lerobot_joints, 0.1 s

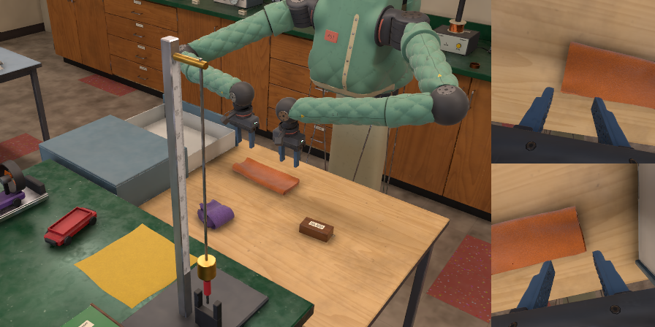R joints 61 42 -76 118 75 -96 75, 613 -107 120, -12 0 -99, -1 -100 0, 52. L joints 83 41 -102 118 84 -79 77, 615 101 120, -12 0 -99, -1 -100 0, 52. Torso joints 755. Base. Camera 1967 1015 1065, -66 -55 -51, -64 76 2
{"right_j1.pos": 61.3, "right_j2.pos": 41.6, "right_j3.pos": -76.4, "right_j4.pos": 118.3, "right_j5.pos": 74.6, "right_j6.pos": -96.4, "right_j7.pos": 74.7, "right_grip.pos": 48, "left_j1.pos": 83.5, "left_j2.pos": 41.1, "left_j3.pos": -102.5, "left_j4.pos": 117.9, "left_j5.pos": 83.8, "left_j6.pos": -78.9, "left_j7.pos": 77.0, "left_grip.pos": 47, "t1.pos": 755.1, "forward.pos": 0.0, "left.pos": 0.0, "turn_left.pos": 0.0}

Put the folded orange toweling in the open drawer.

{"right_j1.pos": 60.7, "right_j2.pos": 41.8, "right_j3.pos": -76.5, "right_j4.pos": 118.3, "right_j5.pos": 73.4, "right_j6.pos": -95.3, "right_j7.pos": 74.0, "right_grip.pos": 48, "left_j1.pos": 82.8, "left_j2.pos": 41.4, "left_j3.pos": -102.5, "left_j4.pos": 118.0, "left_j5.pos": 82.6, "left_j6.pos": -77.9, "left_j7.pos": 77.0, "left_grip.pos": 47, "t1.pos": 754.5, "forward.pos": 0.0, "left.pos": -0.1, "turn_left.pos": 0.0}
